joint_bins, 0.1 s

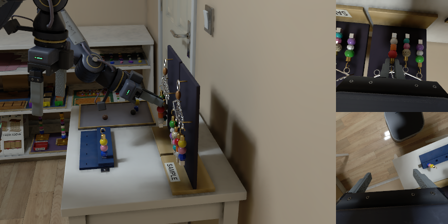R joints 1 7 -4 99 -19 80 18, 377 -312 268, -11 2 -99, 30 95 -2, 110. L joints -34 58 -8 90 -120 36 131, 652 -31 142, 87 -1 -50, 1 100 0, 11. Torso joints 515. Base. Camera 486 -1196 594, 15 91 -38, 99 -16 0

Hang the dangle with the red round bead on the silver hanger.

128 128 128 128 128 128 128 255 128 129 128 126 129 127 127 0 128 128 128 128
